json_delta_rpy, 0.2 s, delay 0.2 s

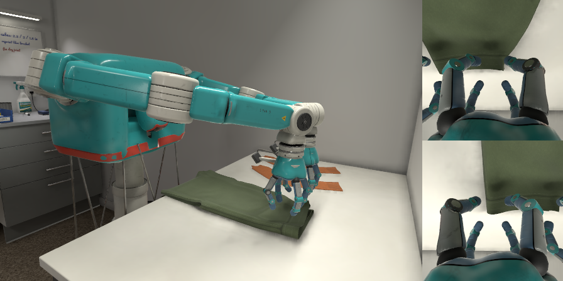R 560 -47 883, 0 -1 -100, 79 61 -1, 57, tips 0 -35 123, 36 0 124, 0 35 123, -35 0 124. L 576 86 883, 0 -1 -100, -60 80 -1, 55, tips 0 35 123, 34 0 123, 0 -34 123, -34 0 123. Base. Camera 653 -685 1177, -42 88 -21, 90 44 2

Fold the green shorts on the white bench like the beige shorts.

{"right": {"position": {"x": 1.9, "y": -0.2, "z": -0.6}, "rotation": {"roll": 1.0, "pitch": -0.2, "yaw": 0.0}}, "left": {"position": {"x": 2.7, "y": 1.6, "z": -0.5}, "rotation": {"roll": -0.5, "pitch": 0.2, "yaw": 0.0}}}
